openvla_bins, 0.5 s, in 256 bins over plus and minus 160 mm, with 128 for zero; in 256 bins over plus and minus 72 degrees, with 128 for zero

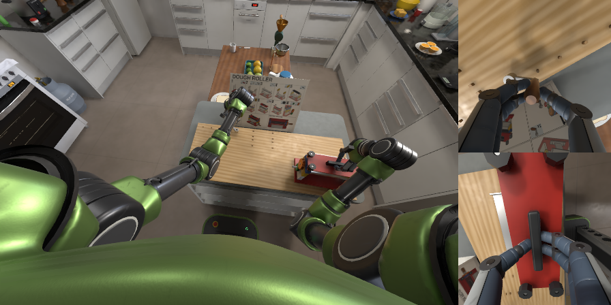R 484 48 672, 0 47 88, -19 87 -46, 9, tips 0 -11 144, 12 16 146, -12 15 146. L 13 -184 906, 0 47 88, -70 -63 34, 11, tips 0 14 144, 12 -15 147, -12 -14 146. Base. Head 8 62. Camera 1696, 0 -47 -88

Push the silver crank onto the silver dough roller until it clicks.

128 128 128 128 128 128 0 128 128 128 128 128 128 128 128 128 167 138 123 128 162 193 0 128 128 128 128 128 128 128 128 128 128 128 128 128 128
